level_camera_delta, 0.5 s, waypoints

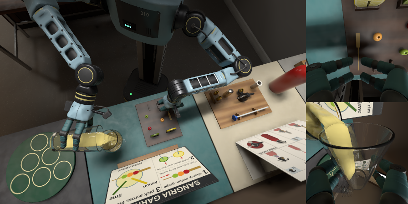R -232 511 37, -27 48 -84, 1 -87 -50, 65, tips 19 -40 131, 19 41 131, -19 40 131, -19 -39 131. L 122 743 230, 0 100 0, -97 0 -24, 13, tips 19 14 109, 19 -15 109, -19 -15 109, -19 15 109. Camera 795, 5 95 32, 100 -5 0

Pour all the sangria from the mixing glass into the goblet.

R510485501499500520486t500530493i500455486m500456485r500544485 L500500500500500500499t500500500i500500500m500500500r500500500
